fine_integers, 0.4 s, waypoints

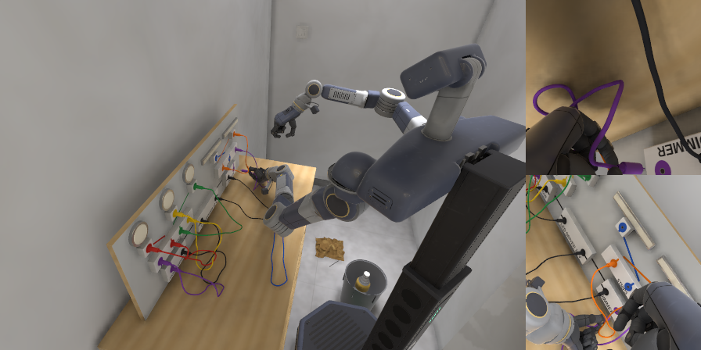R 598 28 287, 6 -2 -100, 34 94 0, 11, tips 18 29 107, 17 65 108, 7 43 74, -10 40 66, -21 40 59. L 721 129 76, 92 38 10, -23 33 91, 0, tips 18 -36 107, 19 -52 108, 7 -45 63, -10 -42 56, -22 -42 51. Base. Camera -244 697 878, 67 -45 -59, -55 -84 2
59820,2785,28658,5362,30364,-124,1065,1763,2867,10659,1745,6549,10775,656,4315,7371,-973,4047,6601,-2147,3954,5948,72109,12887,7560,6066,14876,12431,0,1780,-3622,10663,1906,-5167,10808,657,-4517,6288,-1049,-4249,5600,-2207,-4196,5060,0,0,0

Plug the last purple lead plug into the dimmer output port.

59812,2796,28657,5362,30365,-120,1077,1770,2791,10658,1770,6497,10780,655,4363,7363,-976,4053,6550,-2129,3955,5952,73939,14605,7552,6067,14879,12433,0,1890,-4699,10077,2138,-4128,10092,656,-4520,6281,-1070,-4271,5586,-2151,-4155,5087,8,15,4
